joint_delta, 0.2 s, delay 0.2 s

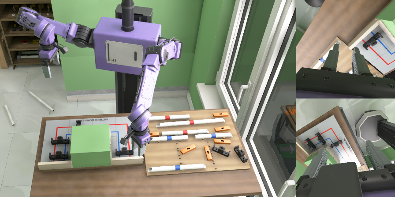R joints 155 65 57 114 74 133 -93, 386 -287 332, 0 0 -100, -100 0 0, 94. L joints 123 -12 -12 47 44 -92 165, 658 186 188, 0 0 -100, -66 -75 0, 33. Torso joints 700. Base. Camera 1542 341 1349, -72 -10 -69, -18 98 4

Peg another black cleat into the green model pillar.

R502504499502498501499500 L501497500501500501502500 B500500588
